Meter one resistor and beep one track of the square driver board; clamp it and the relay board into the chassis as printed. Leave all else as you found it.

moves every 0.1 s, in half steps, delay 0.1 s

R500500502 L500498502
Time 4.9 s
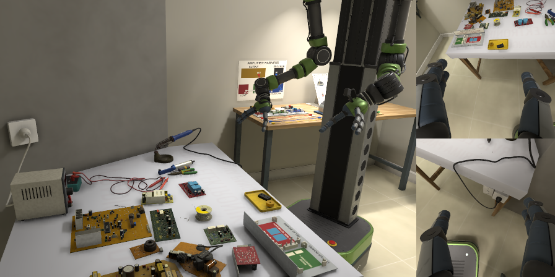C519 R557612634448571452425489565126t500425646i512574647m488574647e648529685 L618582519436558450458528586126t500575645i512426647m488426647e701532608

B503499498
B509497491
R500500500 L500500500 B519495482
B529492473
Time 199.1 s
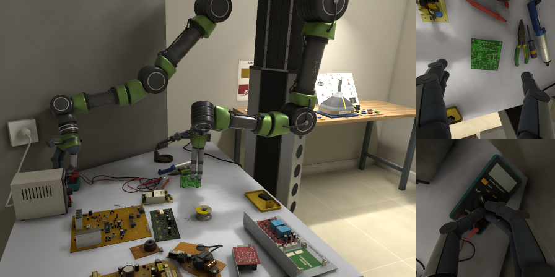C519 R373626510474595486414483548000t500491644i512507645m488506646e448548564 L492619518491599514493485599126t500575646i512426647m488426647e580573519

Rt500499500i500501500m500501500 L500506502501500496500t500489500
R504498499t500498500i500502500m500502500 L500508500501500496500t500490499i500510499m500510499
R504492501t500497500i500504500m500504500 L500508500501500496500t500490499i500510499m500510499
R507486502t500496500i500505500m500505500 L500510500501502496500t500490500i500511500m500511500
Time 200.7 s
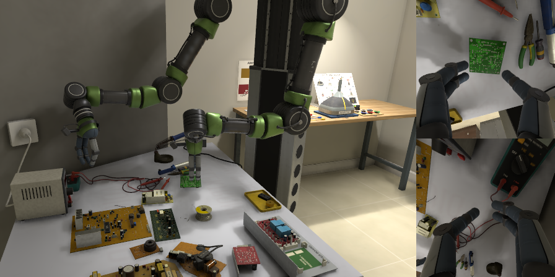C519 R400613509502599489425509565021t500480645i512519646m488519647e461559569 L491625518501599516492484598060t500539645i512461647m488462647e575572518

R599488485499528457500 L502508501
R599490485501528456500 L503508503
R597490486501528456500 L503510503
R599490485501528456500 L503510503
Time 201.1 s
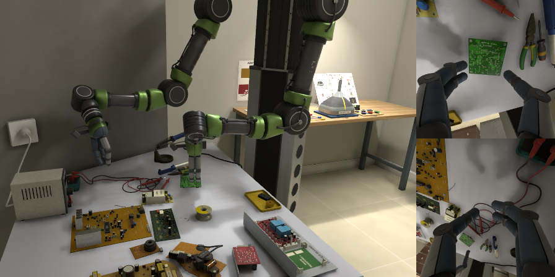C519 R416612507523597487440524576022t500480645i512519646m488519647e467562570 L491626518501599516492484598065t500542646i512460647m488460647e575572518

R599490483501528456500 L502508501
R597490484499528457500 L502506501
R587492486500526461500
R572492490500522469500
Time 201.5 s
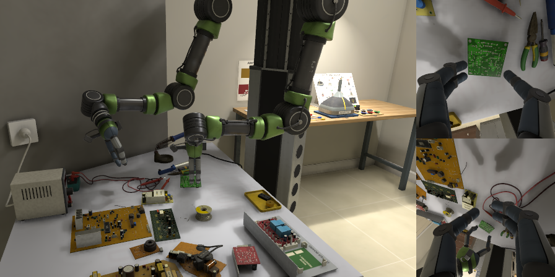C519 R431610504542589483459536584022t500480645i512519646m488519647e473566573 L491628518501599516492484598065t500542646i512460647m488460647e575572518

R548494494501514479500
hold
hold
hold
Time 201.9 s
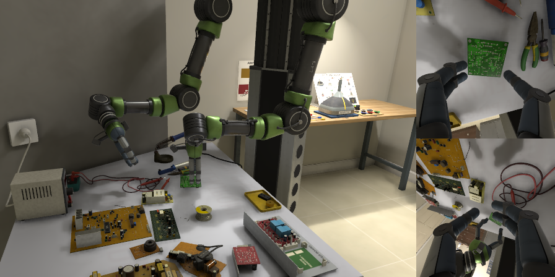C519 R439610503551584480470539587022t500480645i512519646m488519647e478568576 L491628518501599516492484598065t500542646i512460647m488460647e575572518

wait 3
L502506501
L500512502
L501520504
L499522504500502500500
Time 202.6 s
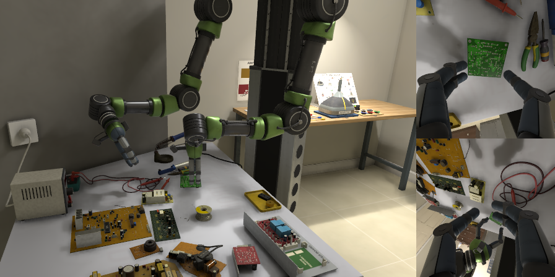C519 R439610503551584480470540587022t500480645i512519646m488519647e478568576 L491629519501599516492484598065t500542646i512460647m488460647e575572518

L501520504
L500516502
hold
hold
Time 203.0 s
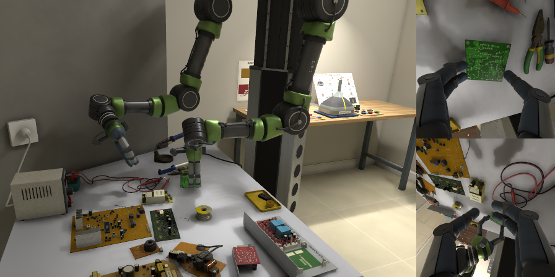C519 R439610503551584480470540587022t500480645i512519646m488519647e478568576 L491632519501599516493484598065t500542646i512460647m488460647e574572518

hold
hold
L502500501t500492500i500508500m500508500
Lt500497500i500503500m500503500
L502502501t500489498i500508499m500508499
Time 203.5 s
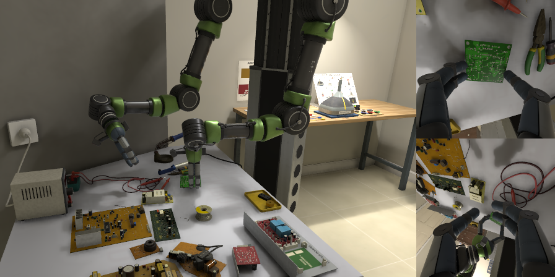C519 R439610503551584480470540587022t500480645i512519646m488519647e478568576 L491633519501599516493484598063t500541646i512461647m488460647e574572517

L502502501t500483496i500514498m500513498
Lt500482496i500515498m500515498
L502502501498500499500i500513498
hold
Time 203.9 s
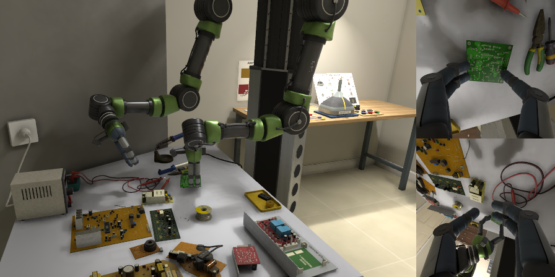C519 R439610503551584480470540587022t500480645i512519646m488519647e478568576 L491632519501599516493484598054t500536645i512465646m488465646e574572518

hold
hold
L502500500
L504496499
L504486499
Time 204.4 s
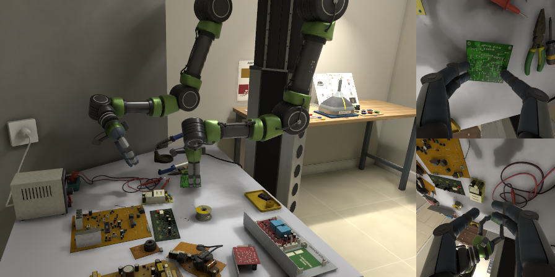C519 R439610503551584480470540587022t500480645i512519646m488519647e478568576 L491632519501599515493485599054t500536645i512465647m488465647e574572518

L502474500500498502500
L502460500503498503500
L503454497506496507500
L504452491510492516500
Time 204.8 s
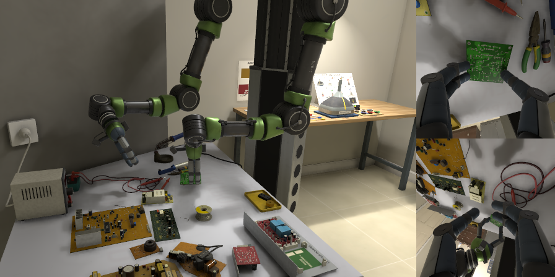C519 R439610503551584480470540587022t500480645i512519646m488519647e478568576 L491629519501599516493484598054t500536645i512465647m488465647e575572518

L505456486515486525500
L505462480520482532500
R506498500499500496500 L505464478521480536500
R512496505498500486500 L505466478524478537500
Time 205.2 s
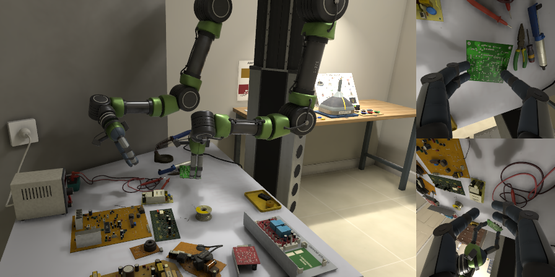C519 R439610503551584480470540587022t500480645i512519646m488519647e478568576 L491622517487596523488475596054t500536645i512465647m488465647e580573518

R517496508498500476500 L505466478524478537500
R524496513497502464500 L505466478524478539500
R529496515497502455500 L503466479524478539500
R532496519496502452500 L503468479524478539500
